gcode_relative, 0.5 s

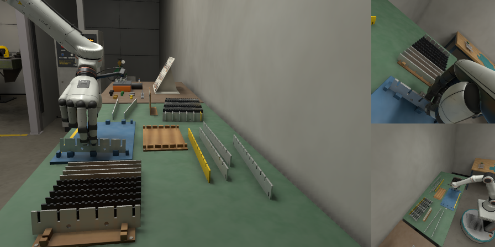R 555 -245 67, -5 -7 -100, -18 -98 8, 0, tips 21 57 176, 33 77 178, 9 77 177, -14 60 79, -31 59 72. Base. Camera 553 -1104 344, 33 91 -26, 94 -34 2

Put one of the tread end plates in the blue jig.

G91 G1 X-3.3 Y1.0 Z-10.5 A-0.1 B-2.1 C0.0 S0.0
